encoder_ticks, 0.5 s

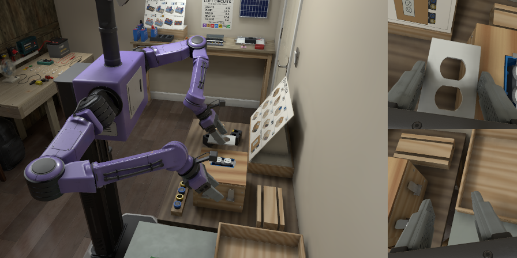R joints 119 100 55 131 53 58 5, 479 -337 234, 61 19 -77, 30 -95 0, 50. L joints 102 29 65 122 24 85 77, 485 47 191, 61 -3 -79, -6 -100 0, 71. Torso joints 823. Base. Camera 493 -1071 934, -10 84 -54, 99 13 1
3398,3184,2671,3543,2656,2710,2104,50,3208,2382,2785,3439,2321,3016,2926,71,823,0,0,2048

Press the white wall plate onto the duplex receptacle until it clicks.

3398,3183,2671,3543,2656,2709,2104,50,3186,2139,2860,3227,2393,3063,2905,61,822,0,0,2048
